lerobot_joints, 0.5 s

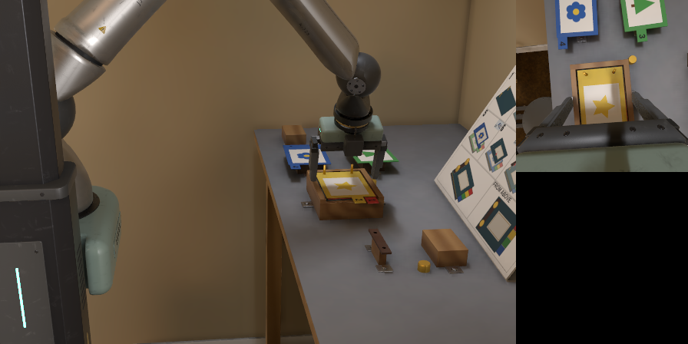R joints 76 39 -5 100 36 42 73, 209 -528 65, 35 -1 -94, -2 -100 1, 110. Torso joints 463. Base. Camera -1010 -226 535, 93 -10 -35, -11 -99 0
{"j1.pos": 76.3, "j2.pos": 39.4, "j3.pos": -5.2, "j4.pos": 100.3, "j5.pos": 36.4, "j6.pos": 42.1, "j7.pos": 73.2, "grip.pos": 100, "t1.pos": 463.0, "forward.pos": 0.0, "left.pos": 0.0, "turn_left.pos": 0.0}

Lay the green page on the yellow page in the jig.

{"j1.pos": 72.1, "j2.pos": 40.8, "j3.pos": -5.9, "j4.pos": 91.0, "j5.pos": 35.6, "j6.pos": 48.2, "j7.pos": 79.7, "grip.pos": 100, "t1.pos": 463.0, "forward.pos": 0.0, "left.pos": 0.0, "turn_left.pos": 0.0}
